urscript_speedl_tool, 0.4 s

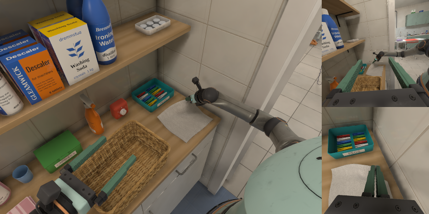R 143 750 765, -28 71 64, 92 -1 40, 4. L -107 411 245, 54 7 84, 84 4 -55, 80. Camera 1725, 0 73 68, 100 1 0

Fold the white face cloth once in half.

speedl(in_tool([-0.122, 0.087, -0.019, 0.08, 0.13, -0.09]), a=5) # right
rq_move(251) # right
speedl(in_tool([0.000, 0.000, 0.000, 0.00, 0.00, 0.00]), a=5) # left
rq_move(0) # left
